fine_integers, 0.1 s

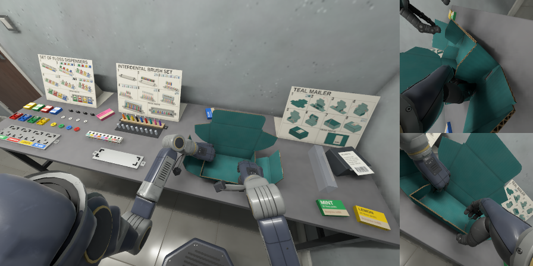R 397 -49 114, 14 1 -99, 98 14 14, 55, tips 15 12 124, 21 81 125, 4 82 126, -12 82 122, -27 81 111. L 511 111 29, 51 2 -86, -4 100 0, 0, tips 15 -42 124, 20 -55 125, 3 -52 126, -12 -50 122, -27 -49 109. Base. Camera 106 23 661, 64 20 -74, 30 -96 0
39725,-4941,11425,19981,22940,1568,5495,1536,1154,12437,2112,8141,12543,429,8157,12554,-1239,8222,12190,-2657,8069,11132,51066,11110,2918,-577,26060,146,0,1507,-4197,12395,1983,-5532,12547,348,-5201,12563,-1195,-5003,12161,-2714,-4900,10889,0,0,0

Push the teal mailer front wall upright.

40131,-4822,8395,20272,22648,1604,5508,1540,1151,12437,2119,8140,12548,431,8175,12557,-1241,8204,12189,-2732,8447,10916,51213,11254,2337,-584,26145,190,23,1028,-5997,11620,2033,-4180,11995,458,-4261,12096,-1163,-4804,12077,-2741,-4938,10967,4,-1,0
